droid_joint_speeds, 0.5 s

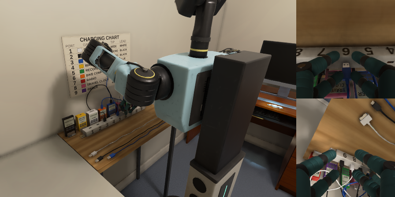R joints 88 77 -97 136 76 -61 -72, 407 -192 136, 29 28 -91, -69 73 0, 27, tips 19 -22 131, 19 22 131, -19 18 131, -19 -19 131. L joints 104 7 -125 100 75 -63 17, 470 19 56, 37 12 -92, -16 99 6, 17, tips 18 17 131, 19 -17 131, -19 -11 130, -19 16 131. Torso joints 692. Base. Camera -322 557 579, 68 -60 -42, -65 -76 5

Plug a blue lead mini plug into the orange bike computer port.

[0.00, -0.01, 0.00, -0.01, 0.00, 0.00, 0.00, 0.75, 0.000, 0.000, 0.000, 0.000, 0.000, 0.000, 0.000, 0.000, 0.000, 0.000, 0.000, 0.000, -0.03, -0.06, -0.03, -0.03, -0.04, -0.01, 0.12, 0.85, 0.000, 0.000, 0.000, 0.000, 0.000, 0.000, 0.000, 0.000, 0.000, 0.000, 0.000, 0.000, 0.000, 0.000, 0.000, 0.000]
